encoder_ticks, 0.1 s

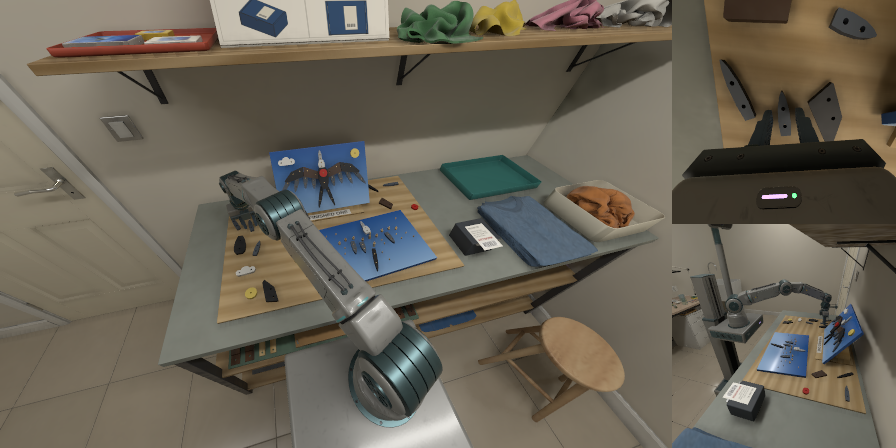R joints -26 70 2 42 -3 63 18, 711 319 853, 7 1 -100, 17 -98 0, 32. Torso joints 532. Base. Head -14 47. Camera 1 130 1543, 66 -17 -73, -25 -97 0
1754,2848,2069,2528,2012,2769,2248,32,532,0,0,2048,1883,2583

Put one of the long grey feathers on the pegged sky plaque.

1753,2843,2067,2537,2010,2760,2251,6,532,0,0,2048,1884,2584
